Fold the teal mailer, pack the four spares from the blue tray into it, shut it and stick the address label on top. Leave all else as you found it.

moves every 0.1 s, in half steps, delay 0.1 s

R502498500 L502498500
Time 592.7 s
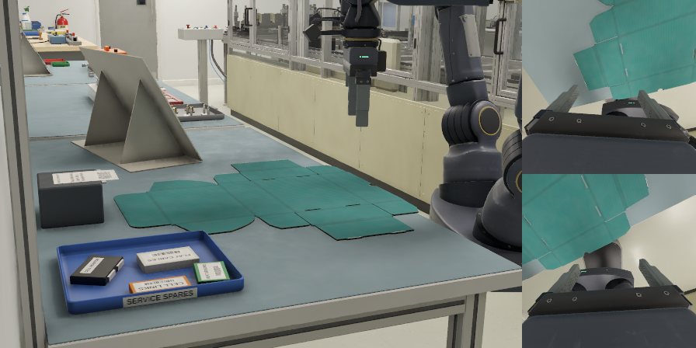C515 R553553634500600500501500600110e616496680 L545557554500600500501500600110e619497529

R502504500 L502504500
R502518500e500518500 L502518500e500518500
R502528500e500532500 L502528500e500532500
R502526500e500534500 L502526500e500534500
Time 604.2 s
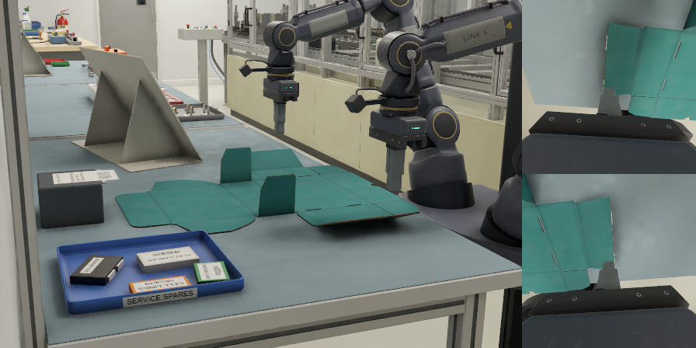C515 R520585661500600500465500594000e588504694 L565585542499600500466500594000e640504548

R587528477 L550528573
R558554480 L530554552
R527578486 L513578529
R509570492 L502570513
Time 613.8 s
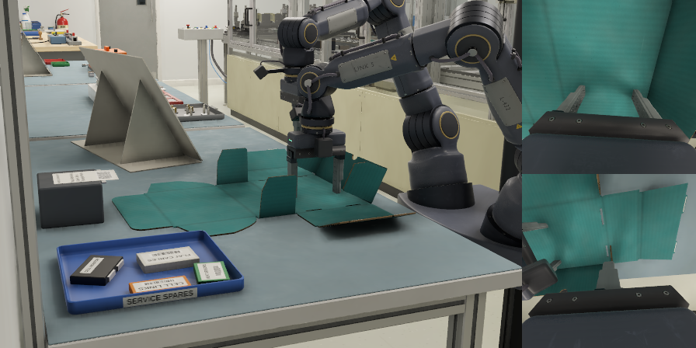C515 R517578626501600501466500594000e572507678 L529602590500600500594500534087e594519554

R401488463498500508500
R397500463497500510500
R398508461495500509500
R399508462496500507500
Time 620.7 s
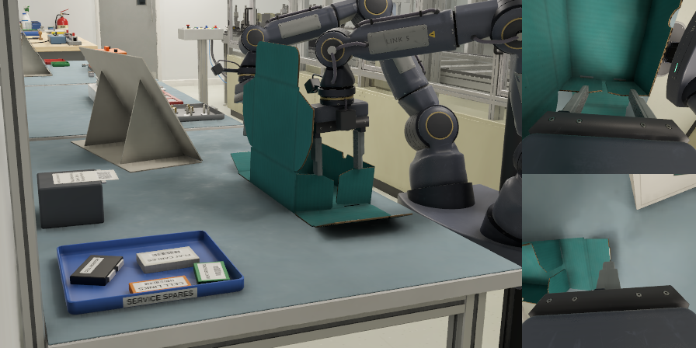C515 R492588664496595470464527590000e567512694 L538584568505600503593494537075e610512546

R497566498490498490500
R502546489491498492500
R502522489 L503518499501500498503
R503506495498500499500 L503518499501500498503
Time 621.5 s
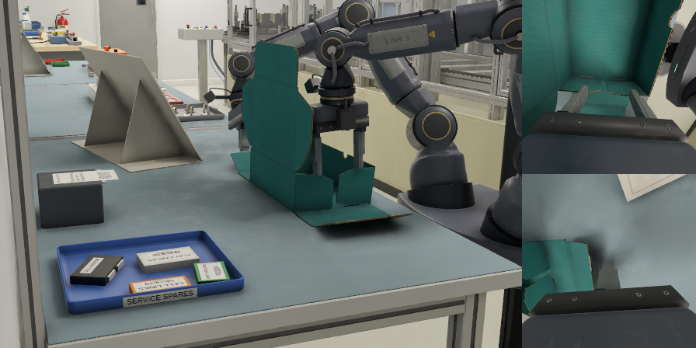C515 R491601664503593463466536587000e561517695 L538584568505600503593494537077e610512546

hold
hold
hold
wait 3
R512498479491504499500
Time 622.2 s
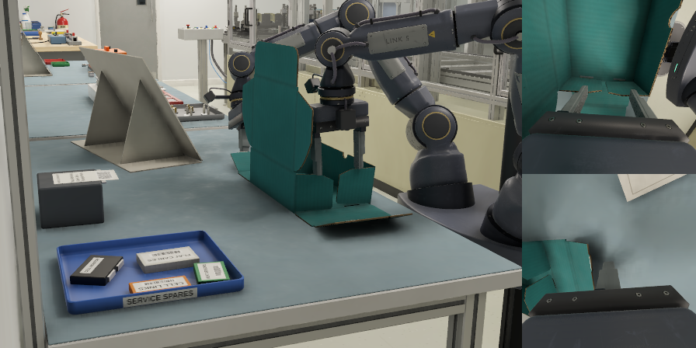C515 R491601664503593463466536587000e561517695 L538584568505600503593494537077e610512546

R520490461479506500500
R519462463477506500500
R513436470480504502500
R514428464488504505500
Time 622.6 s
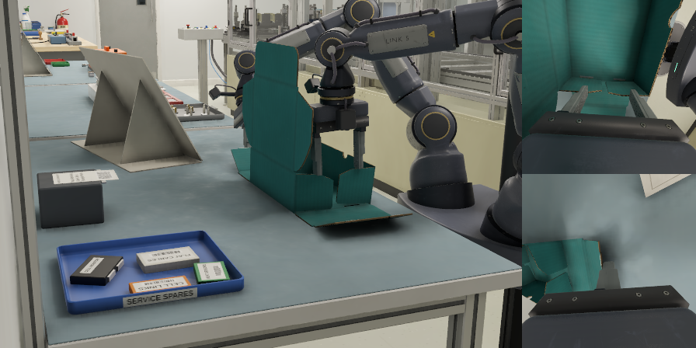C515 R494593657501586449469549582000e566514697 L538584568505600503593494537077e610512546

R518430453493506508500
R523434444494506510500
R524442442496506511520
R521456445496506511500
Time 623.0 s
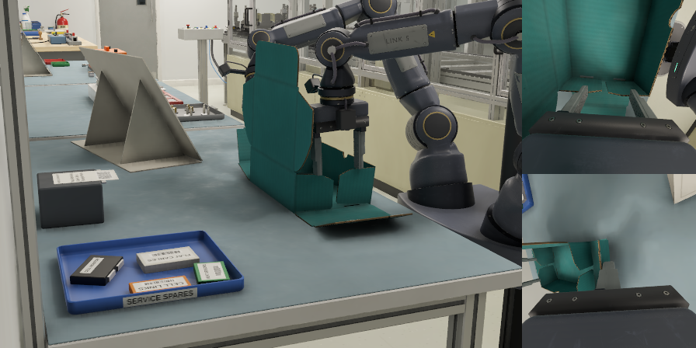C515 R499579645492584446469550581000e576508696 L538584568505600502593494537077e609512546

R519468447494506510540
R520482449491508508540
R519496451489508507540
R520510449485506505540
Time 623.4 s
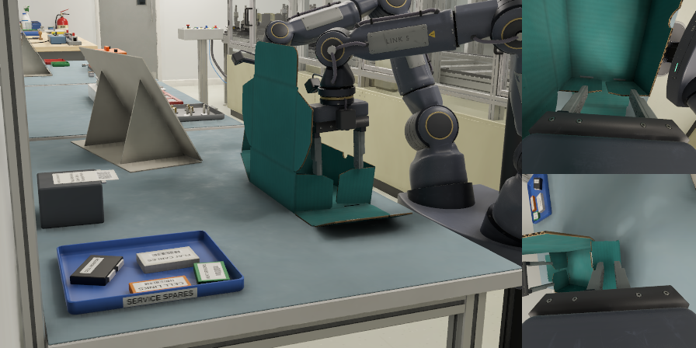C515 R503575634483579441470553580034e583506696 L538584568505600503593494537077e609512546

R520520449481506505540
R519532451480506502530
R521536452481506501507
R520536454481504501500
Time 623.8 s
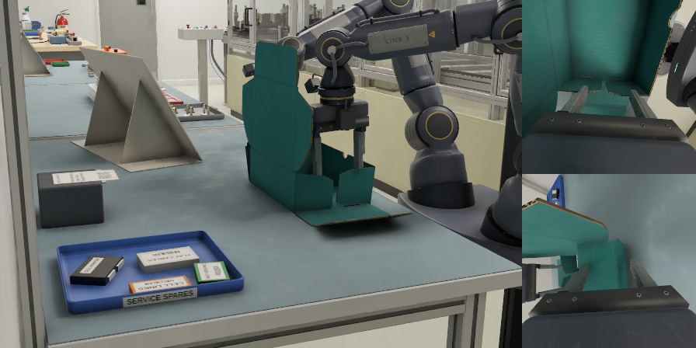C515 R507581623477569431473563572078e582506696 L538584568505600503593494537077e609512546

R517532459487504502500
R512532472501504505500
R506530485516502509489
R502526497526500511500
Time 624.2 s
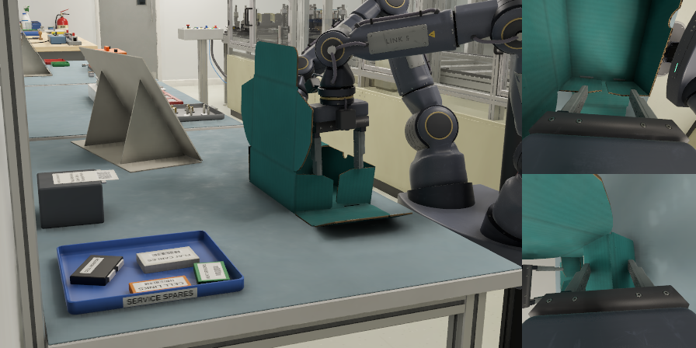C515 R509587618472568432472562573059e580506695 L538584568505600503593494537077e609512546

R504524498531498511490
R500522500534500513488
R500520500534500513490
R498520503535500511490
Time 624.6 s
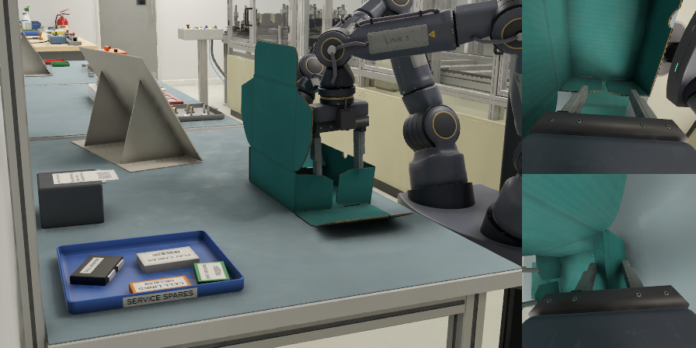C515 R509591619465579450467540586041e582505690 L538584568505600502593494537077e609512546

R498518503533500510490 L503520499500500500494
R496516507532500512485 L498520496497502505500
R495516509531500511490 L494522494497504510500
R497518510532500509490 L494522494497502510500
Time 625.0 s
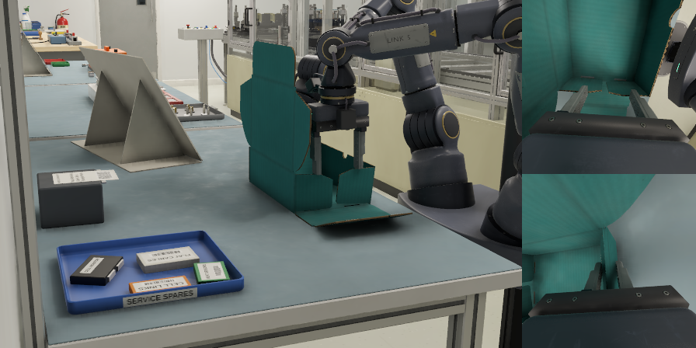C515 R508593620457585470465515592023e582503683 L538584568503600502593497536078e610512546

R496522511530500508490
R496518507518500506491
R497514505506502501492
hold
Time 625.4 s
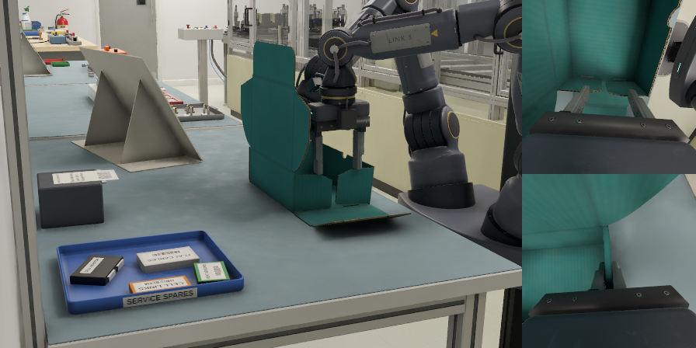C515 R508595621452586482465500594009e582502679 L538584568503600502593497536072e610512546

R499514502
R499520502
R499530502
R499538502
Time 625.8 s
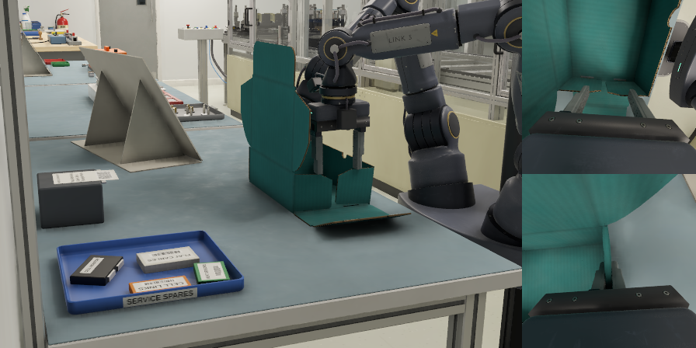C515 R508595621451585482465500594009e582502678 L538584568503600502593497536072e610512546

R499544502
R499544502500498496503
R499542502501498494497
R499542502
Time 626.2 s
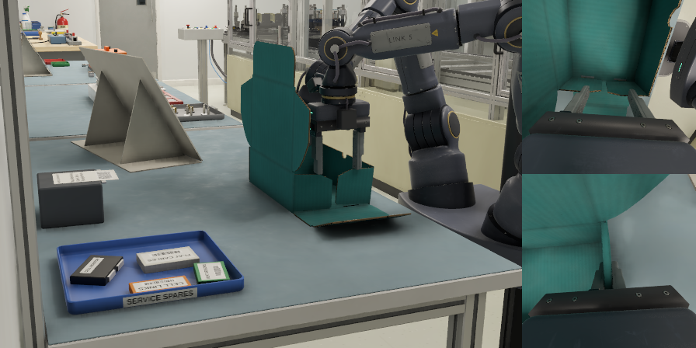C515 R508598621452586482465500594009e581503677 L537584567502600501593498536070e610512546

R497540501
R497538501501498498507
hold
hold
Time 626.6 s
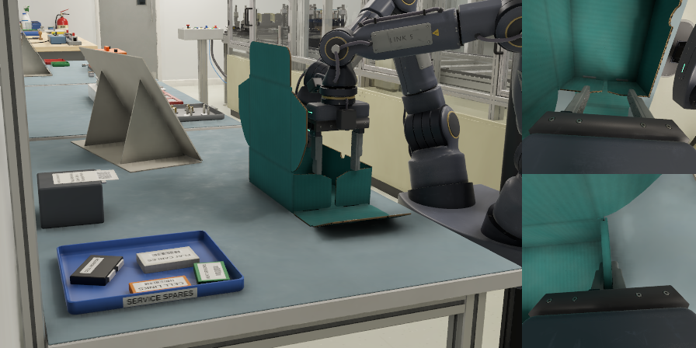C515 R508599622453587483465500594010e581503676 L537584567500600501593500536070e611511546

hold
hold
hold
R496520500498500503510 L497512489
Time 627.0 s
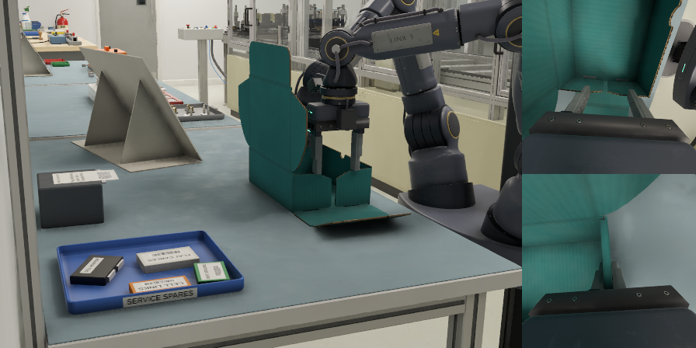C515 R508599622455587483465500594010e580503676 L537584567500600501593500536070e611511546

R496508500 L493500480500496500500
R493504500 L487486467504482500500
L488472461507470500460
R494504503499500506500 L496472456509466501460
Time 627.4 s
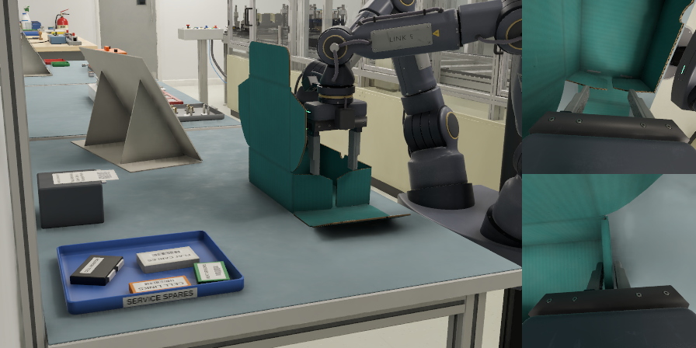C515 R509599621455588482464501593020e581503677 L535581561501600504588498547071e611512545

R494506503500500504492 L501482450510464499460
L508496447510462499500
L514506448510462499460
L516510449510464499460
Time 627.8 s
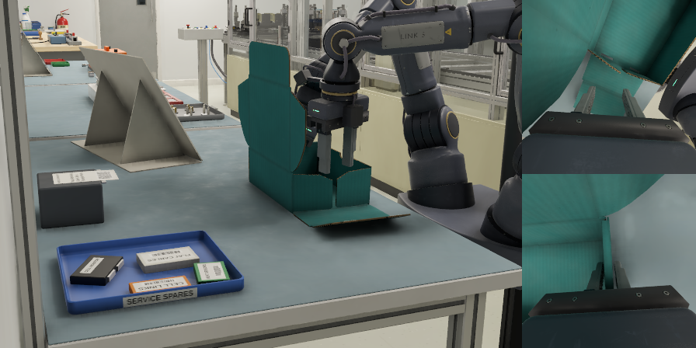C515 R508598621454587482464500593017e581503677 L537580548499599513569492572031e614512542

L517512447508464498464
L517512447508464498500
L516512449510464499500
L516512449510464499500
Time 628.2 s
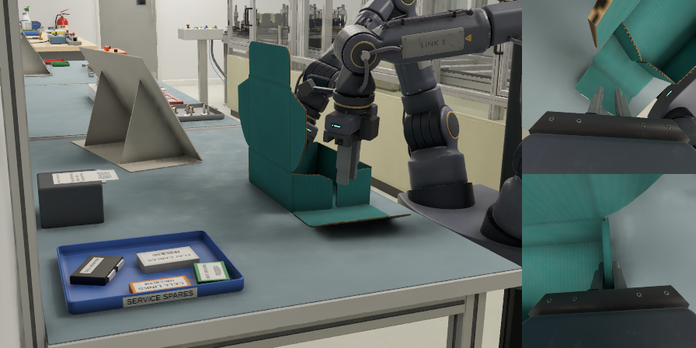C515 R508598621454587482464500593012e581503677 L539582538496598518549486586006e618512538

L518512448510464499500
L517512450510464499500
L516514452508464498500
L519516451508464498500
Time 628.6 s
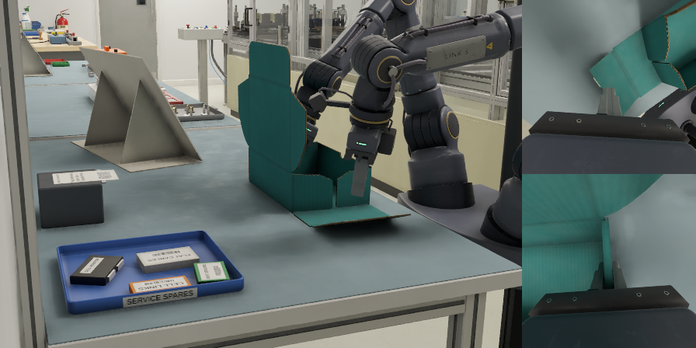C515 R508598621454587482464500593012e581503677 L543585526492597524523479595000e621513535

L521522456510464499500
L515532470510464499500
L509542484508464498500
L501548498508462498500
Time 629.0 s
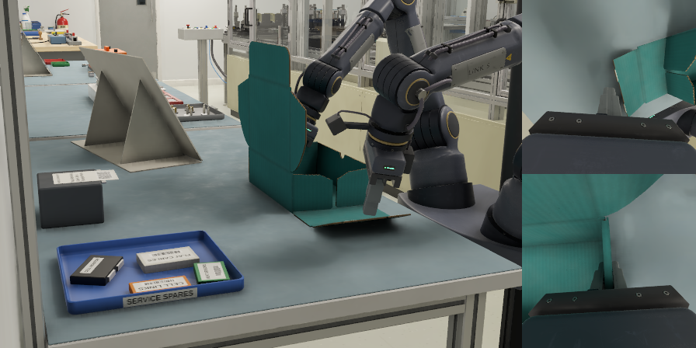C515 R508598621454587482464500593012e581503677 L546592519486595528496471596000e623514533

L496548511509462501500
L495538513509464501500
L496526514512466500500
L491510527513478505500
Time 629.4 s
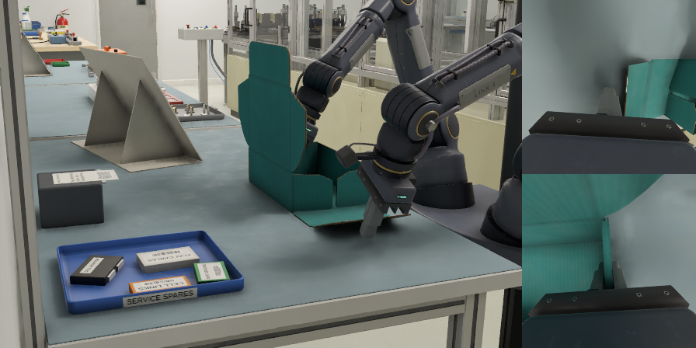C515 R508598621454587482464500593012e581503677 L545601521478593530470464588000e623514533

L487494539516490512500
L488462537516496516500
L489436531514496515500
L487428539506494513500
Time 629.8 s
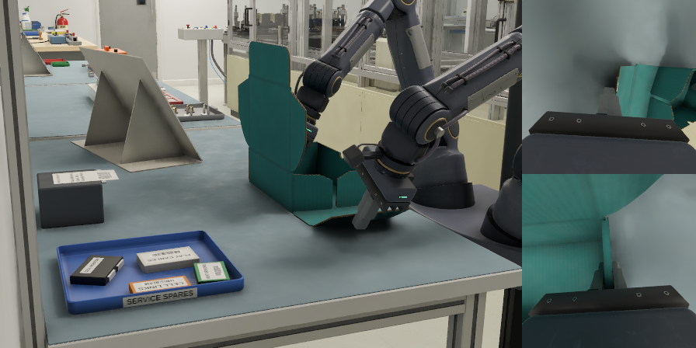C515 R508598621454587482464500593012e581503677 L542594528467586539469451582000e628512534

L484428548500494512500
L481434556496494511500
L479440560496494511520
L480454558496494511500
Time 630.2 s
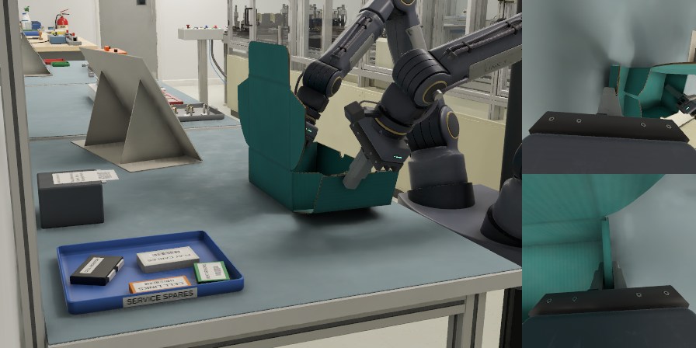C515 R508598621455587482464500593012e581503677 L538579539458583536469450581000e634507540

L481470553496494511540
L483484550500494512540
L483494550504494514540
L483510550510492515540
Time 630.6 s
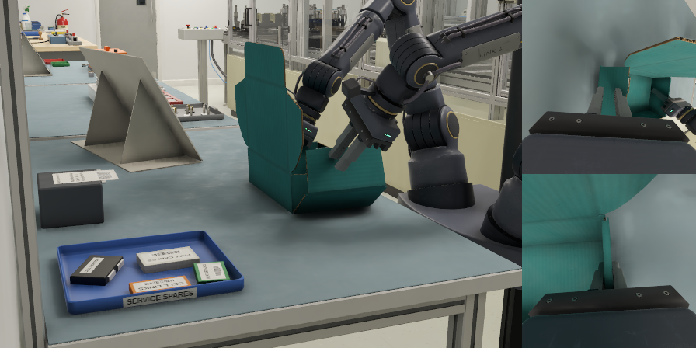C515 R508598621455587482464500593012e581503677 L534575550448579533470448580035e638506543

L481522553512492516540
L483530550513494514529
L485534549514496513506
L485534547514496513500
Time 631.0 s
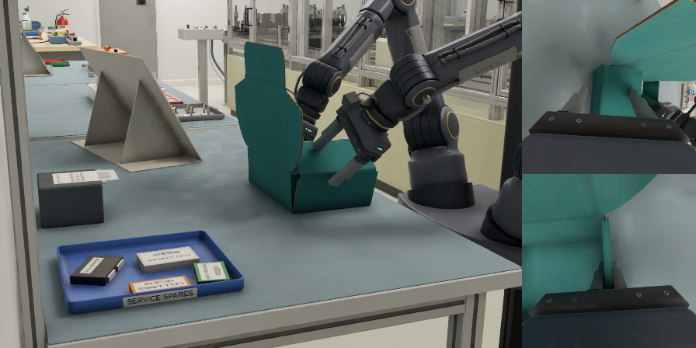C515 R508598621455587482464500593012e581503677 L529582563437568537473435571079e636506542

L487534543508496509500
L491534527495496504500
L497530512483498497486
L502526504473500491500
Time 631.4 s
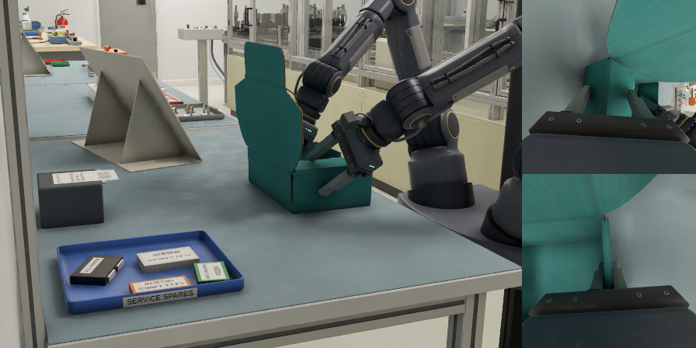C515 R508598621454587482464500593012e581503677 L527588567434567533472437573060e632507542

L502522504468502488490
L503520499466500487490
L503518499466500487490
L503518495464500486485
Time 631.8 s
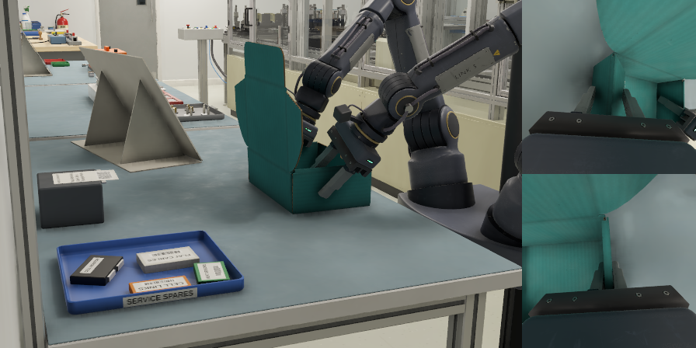C515 R508598621454587482464500593012e581503677 L528592567440579514468460586041e629504552

L503518495467500485490
L501516494469500486490
L503514490469500486490
L504518489470500487490
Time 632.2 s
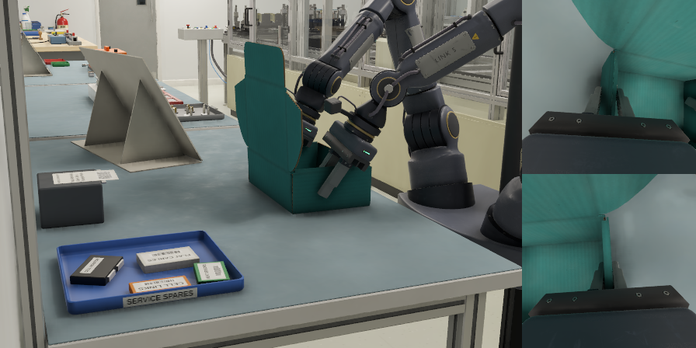C515 R508598621455587482464500593012e581503677 L528594565448585494466485593023e625502563

L504520486472500488490
L503518490482500492491
L502512492493498496493
hold
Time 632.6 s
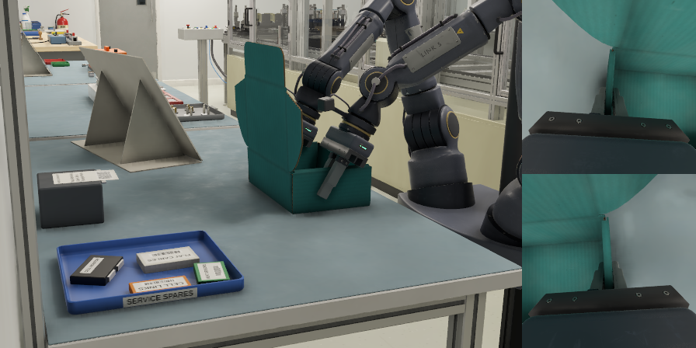C515 R508598621455587482464500593012e581503677 L529595564452586483465500594010e622502569

hold
hold
hold
hold
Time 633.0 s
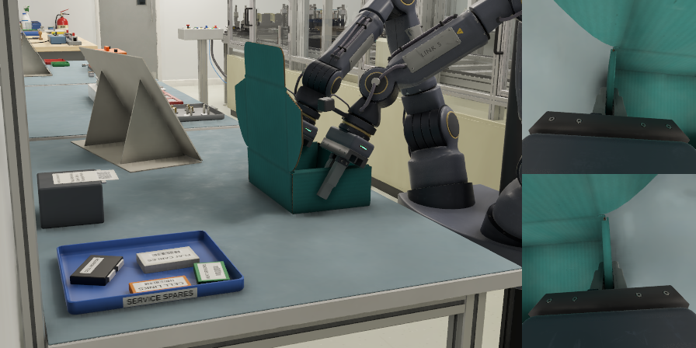C515 R508598621455587482464500593012e581503677 L529595564452586483465499594009e622502569

hold
L502510497499498497496
hold
hold
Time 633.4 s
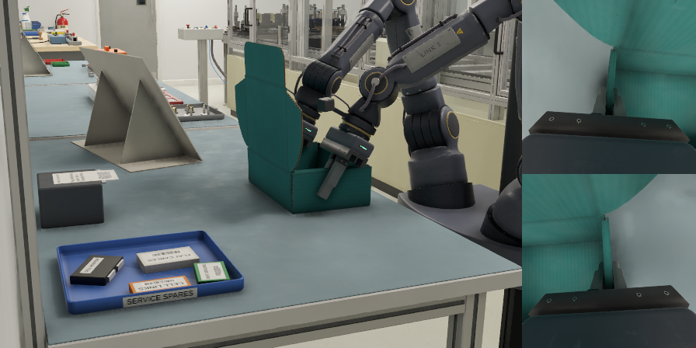C515 R508598621455587482464500593012e581503677 L529595564452586482465500594009e622502569

hold
hold
L501510498501500498508
L501518498
L502526497
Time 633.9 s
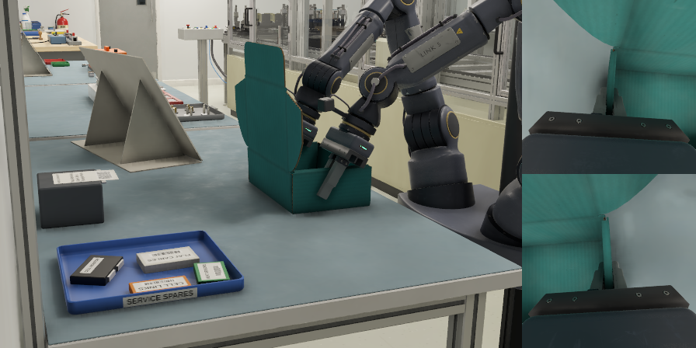C515 R508598621455587482464500593012e580503677 L529595564452586482465500594008e622502569

L502536497
L501538498
L501534498
L499536497500498500500
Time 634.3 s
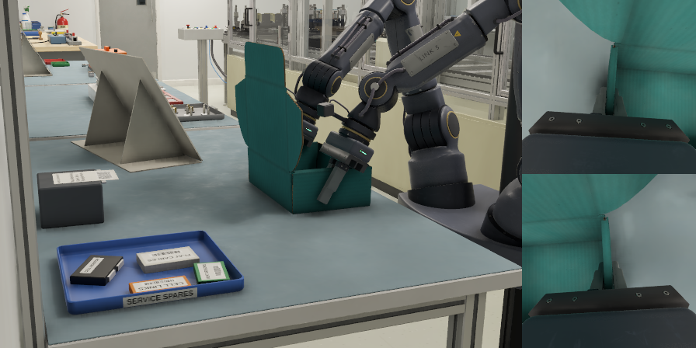C515 R508598621455587482464500593012e580503677 L529598564453587483465500594009e620502569

L499536497
L498536496
hold
hold
